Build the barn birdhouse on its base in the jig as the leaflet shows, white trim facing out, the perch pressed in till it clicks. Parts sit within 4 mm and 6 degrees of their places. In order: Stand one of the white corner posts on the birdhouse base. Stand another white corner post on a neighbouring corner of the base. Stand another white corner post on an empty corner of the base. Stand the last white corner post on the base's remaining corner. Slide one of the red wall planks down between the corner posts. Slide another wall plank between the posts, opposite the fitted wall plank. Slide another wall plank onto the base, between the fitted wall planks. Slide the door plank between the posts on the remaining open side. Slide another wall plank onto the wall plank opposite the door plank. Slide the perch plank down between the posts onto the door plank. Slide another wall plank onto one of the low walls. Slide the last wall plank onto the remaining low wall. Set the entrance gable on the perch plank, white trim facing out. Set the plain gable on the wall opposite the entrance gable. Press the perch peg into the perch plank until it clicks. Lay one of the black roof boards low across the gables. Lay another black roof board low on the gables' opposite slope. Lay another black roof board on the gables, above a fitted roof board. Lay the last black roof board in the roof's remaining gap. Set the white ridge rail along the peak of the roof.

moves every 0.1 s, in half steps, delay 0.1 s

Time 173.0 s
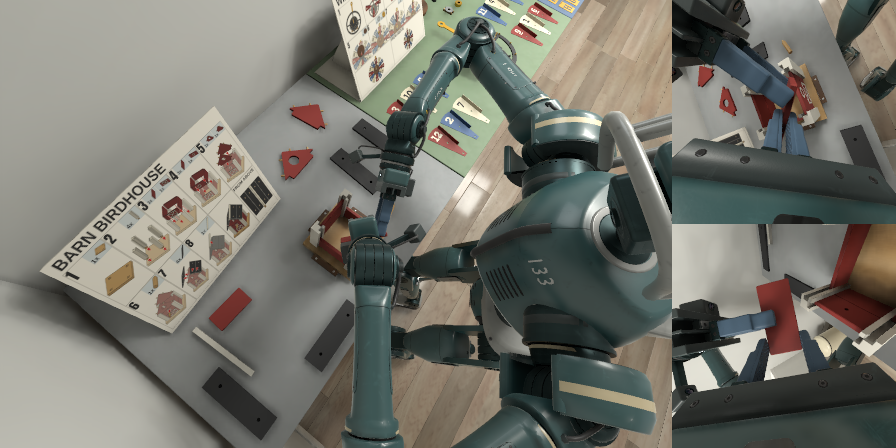C567 R539658309481551416512586549043e592626417 L530659306512586550524546415007e525614205

hold
R500500500500500500515
hold
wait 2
R501496506
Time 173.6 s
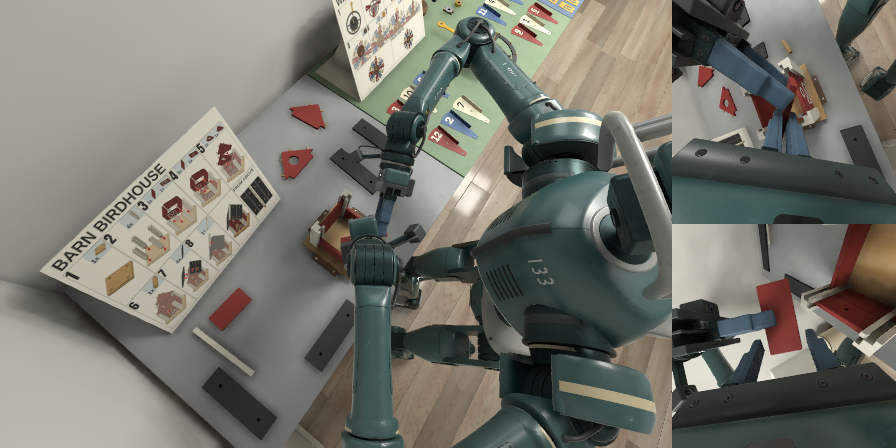C567 R539658309481551416512586549058e592626417 L530659306512586550524546415007e525614204

R504490519
R512478536
R523466555
R529464558 L500502500498504502500
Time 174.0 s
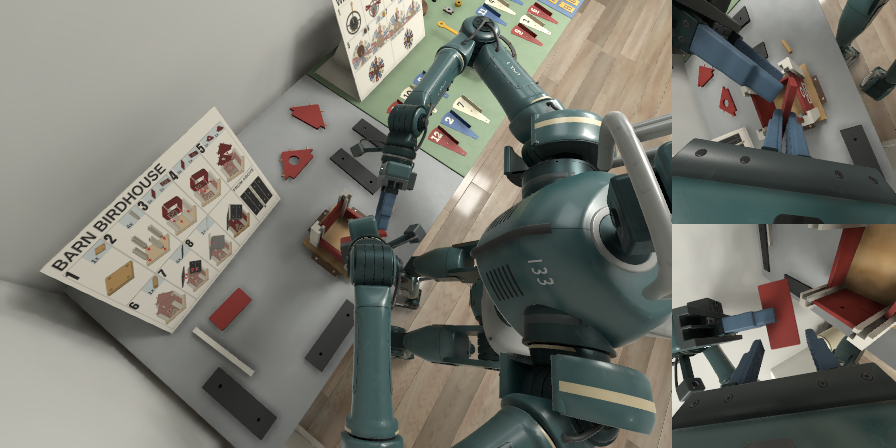C567 R540655313481551416512586549058e597626419 L530659306512586550524546415007e525614204

R530470548 L496504501495510507500
R522478535 L490506503491518511500
R513486522 L487510504486524514500
R507494511 L485512506484526516500
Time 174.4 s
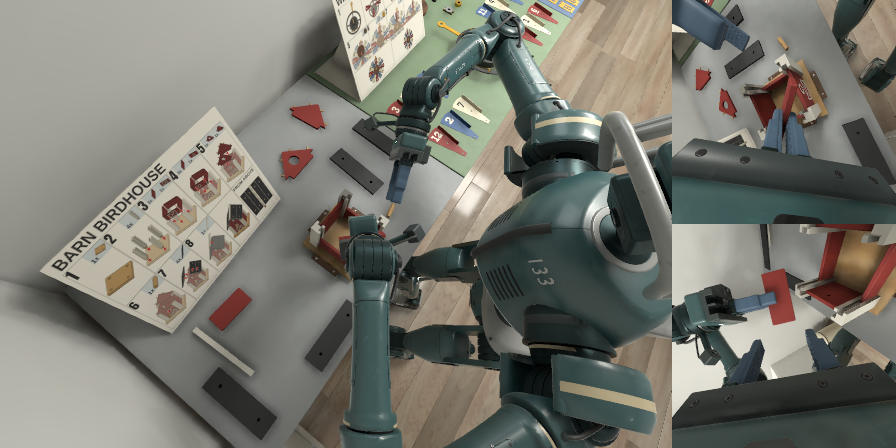C567 R546649324481551416512586550058e611625422 L529660307512588546515544411007e524614207

L485512506484528516500
L485510504484528516500
L485510504484528514500
L485510504484528512500
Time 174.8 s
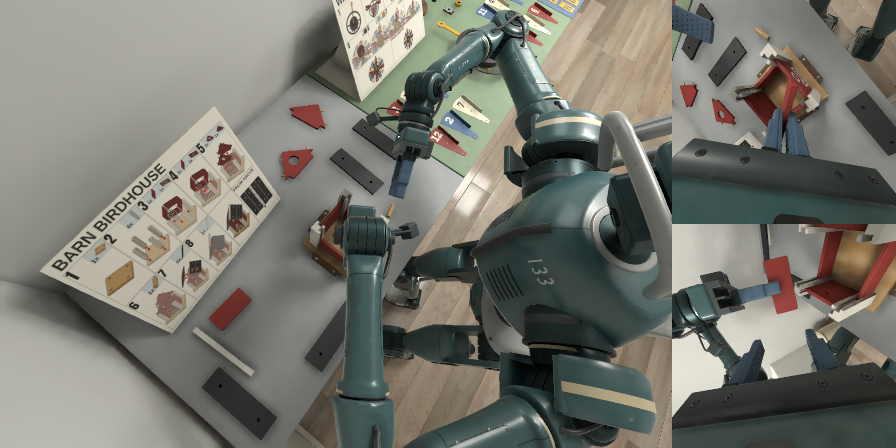C567 R547648326481551416512586550058e612625422 L526662308509594532491533406007e522611216

L485510504484530512500
L485508504484530512500
L485508504483530510500
L485510504483530510500
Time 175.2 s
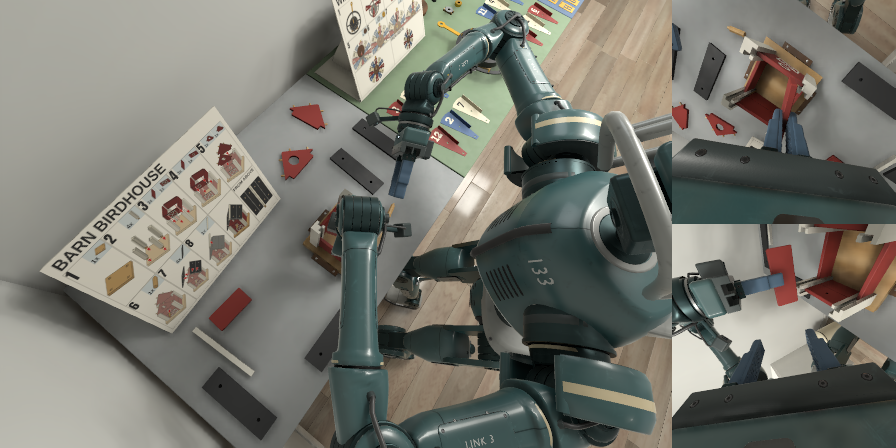C567 R547648326481551416512586550058e612625422 L523664309506598519467520408007e521610224

L485510506483530508500
L487508504485526506500
L490506503487522504500
L492504503489516505500
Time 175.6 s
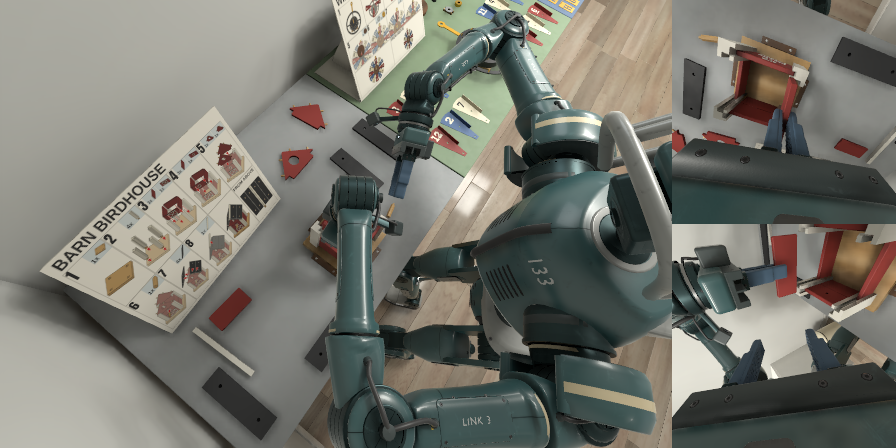C567 R547648326481551416512586550058e612625422 L519666310503600505447506416007e520609232

L496502501494510503500
L498502500
hold
L500500500500500500500
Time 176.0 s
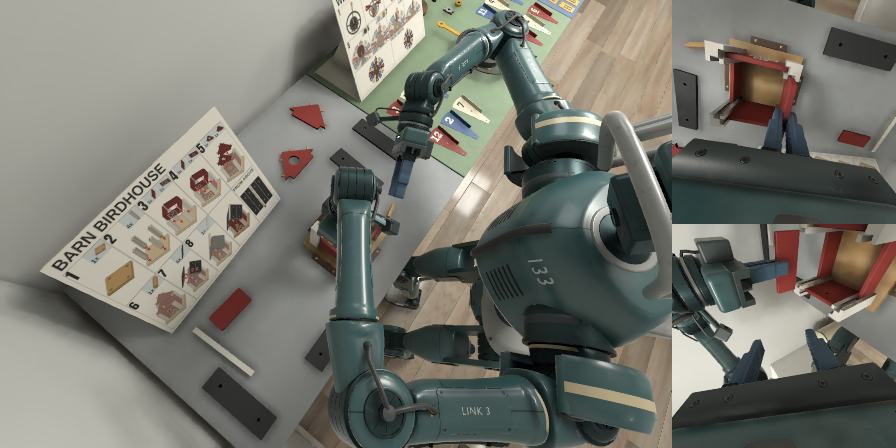C567 R547648326481551416512586550058e612625422 L518667310501600500439500421007e521609236

hold
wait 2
L500504500
L500508500
L500512500
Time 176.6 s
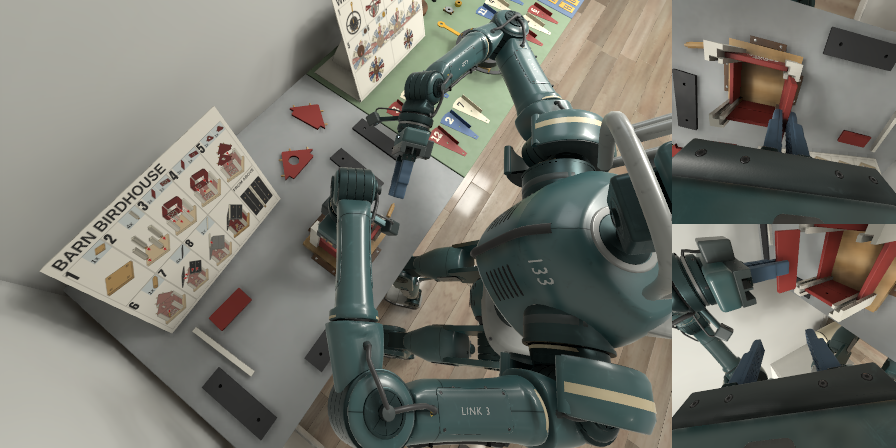C567 R547648326481551416512586550058e612625422 L518667310501600500439500421007e521609236

L500512500
L500512500
L500512500
L500522500e500502504
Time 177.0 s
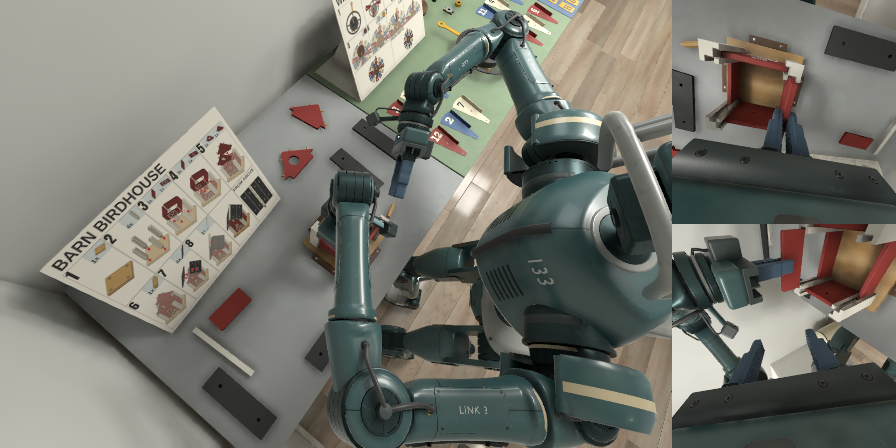C567 R547648326481551416512586550058e612625422 L518670310501600500439500421007e520610236

L500536500
L500544500
L500546500
L500540500
